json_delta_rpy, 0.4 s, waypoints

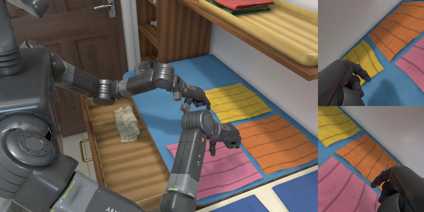R 580 -102 828, 14 2 -99, 98 13 14, 49, tips 15 3 125, 15 90 126, 7 44 74, -10 40 66, -21 40 59. L 581 102 828, 14 -2 -99, -98 13 -14, 49, tips 15 -3 124, 15 -90 125, 6 -44 74, -10 -40 66, -21 -39 60. Base. Camera 189 -597 1470, 25 75 -61, 94 -33 -3

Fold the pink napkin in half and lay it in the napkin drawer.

{"right": {"position": {"x": -52.1, "y": -101.2, "z": 10.6}, "rotation": {"roll": -0.8, "pitch": 6.9, "yaw": -0.1}, "thumb": {"thumb_x": -0.2, "thumb_y": 0.2, "thumb_z": 0.0}, "index": {"index_x": 0.0, "index_y": 0.2, "index_z": 0.0}, "middle": {"middle_x": 0.0, "middle_y": 0.0, "middle_z": 0.1}, "ring": {"ring_x": -0.1, "ring_y": -0.5, "ring_z": 0.1}, "little": {"little_x": 0.3, "little_y": 0.0, "little_z": 0.1}}, "left": {"position": {"x": -54.2, "y": -101.8, "z": 9.4}, "rotation": {"roll": 1.1, "pitch": 7.0, "yaw": 0.1}, "grip": 0.52, "thumb": {"thumb_x": 0.2, "thumb_y": 0.0, "thumb_z": 0.0}, "index": {"index_x": -0.1, "index_y": 0.0, "index_z": 0.0}, "middle": {"middle_x": -0.8, "middle_y": 0.0, "middle_z": -0.2}, "ring": {"ring_x": 0.0, "ring_y": 0.0, "ring_z": -0.3}, "little": {"little_x": -0.5, "little_y": -0.3, "little_z": -0.2}}, "base": {"forward": 0.0, "left": 0.2, "turn_left": 0.0}}
